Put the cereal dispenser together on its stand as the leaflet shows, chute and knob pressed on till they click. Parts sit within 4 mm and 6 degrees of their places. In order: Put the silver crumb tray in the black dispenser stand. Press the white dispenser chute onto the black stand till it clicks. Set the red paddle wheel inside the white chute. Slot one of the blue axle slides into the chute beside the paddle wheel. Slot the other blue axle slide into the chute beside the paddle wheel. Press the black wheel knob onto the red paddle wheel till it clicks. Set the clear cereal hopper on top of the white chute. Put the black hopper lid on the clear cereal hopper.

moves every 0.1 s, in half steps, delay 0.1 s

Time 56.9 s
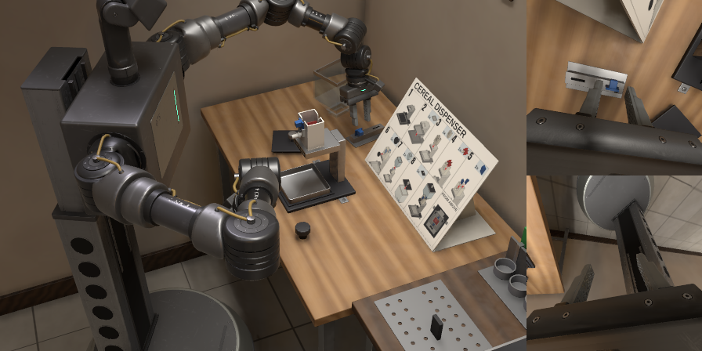C539 R462791554459585534436500423068e482718470 L561815694509598483412500452036e498720714

L502550495
L501562494
L502552495
L501532498
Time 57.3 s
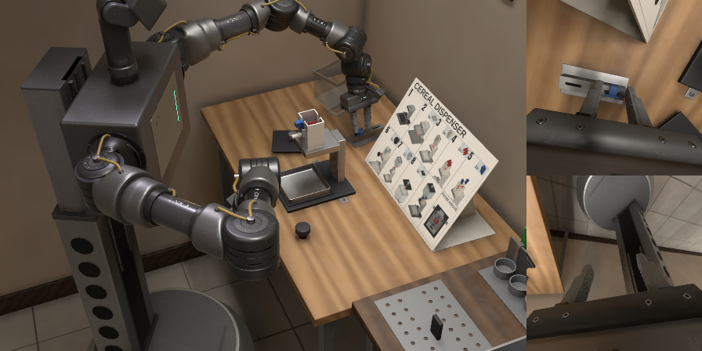C539 R462791554459585534436500423068e482718470 L561823693509598483412500452036e500725712

hold
hold
L500498500500500500464
hold
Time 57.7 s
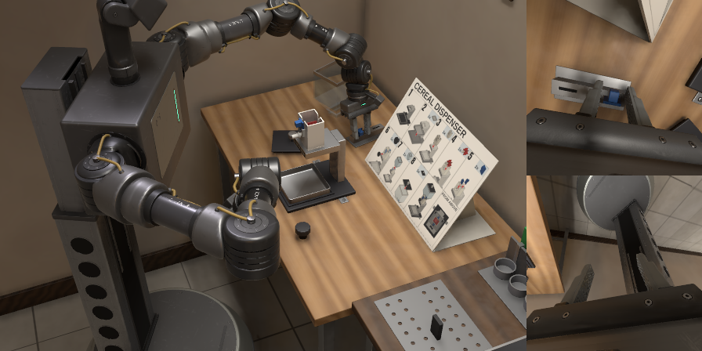C539 R462791554459585534436500423068e482718470 L561827693509598483412500452036e500728711

hold
hold
hold
hold
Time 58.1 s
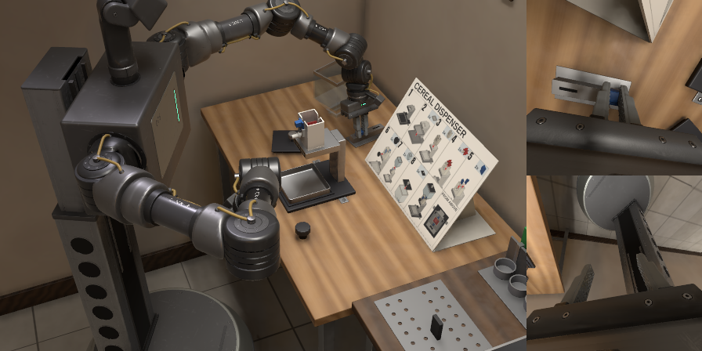C539 R462791554459585534436500423068e482718470 L561827693509598483412500452013e500728711

hold
hold
L500474500
L499446497501498498500
L493426490501482498500
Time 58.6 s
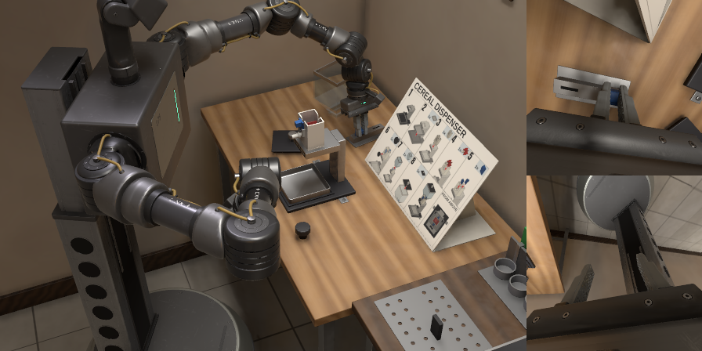C539 R462791554459585534436500423068e482718470 L561824693509598483412500452013e500727712

L484420477500466500500
L472416459499454502500
L463412442499448502500
L461412432500446500500
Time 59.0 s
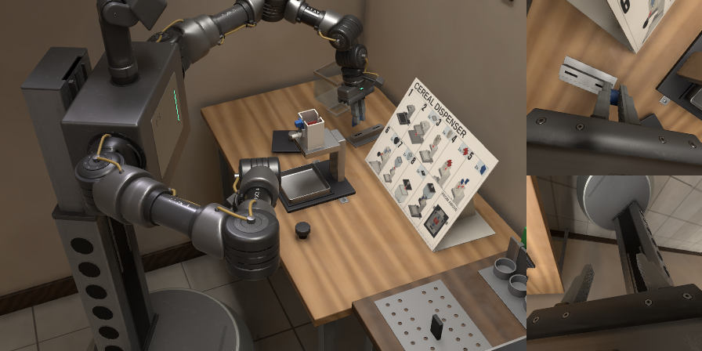C539 R462791554459585534436500423068e482718470 L558808687514598486427501432013e495719717

L460412427498444499500
L462410428498444499500e500452489
L463408431497442501500e506436476
L464406433499442502500e511416461
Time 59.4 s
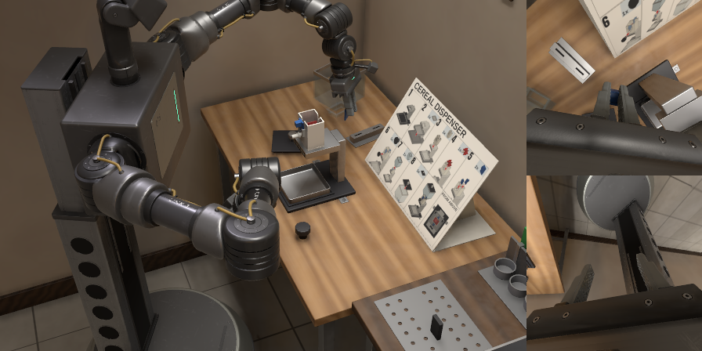C539 R462791554459585534436500423068e482718470 L550790673519598492458501409013e493711719

L462406433500442500500e510400449
L456410432500444500500e506396443
L449416433500446500500e502398437
L443428432499446502500e501408435
